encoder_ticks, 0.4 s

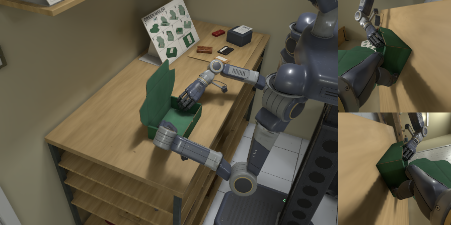R joints 41 23 -57 91 65 -64 -95, 501 -27 843, 54 27 -80, -16 96 21, 4, tips 12 40 122, 21 59 124, 3 58 125, -13 60 121, -28 62 109. L joints 58 27 -49 88 70 -85 -112, 501 211 840, 55 -15 -82, 15 99 -8, 3, tips 13 -42 122, 21 -61 124, 3 -59 126, -12 -59 121, -28 -59 109. Torso joints 566. Base. Camera 72 1045 1762, 33 -70 -64, -90 -43 0
2515,2305,1395,3088,2789,1324,967,4,12,40,122,21,59,124,3,58,125,-13,60,121,-28,62,109,2712,2357,1489,3046,2841,1085,778,3,13,-42,122,21,-61,124,3,-59,126,-12,-59,121,-28,-59,109,566,0,0,2048

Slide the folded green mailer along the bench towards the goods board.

2651,2333,1431,3055,2888,1192,845,0,18,61,112,21,49,120,4,49,121,-12,56,120,-27,61,109,2592,2327,1442,3100,2761,1193,913,0,18,-63,112,20,-50,120,4,-50,122,-11,-56,120,-28,-58,108,566,0,0,2047
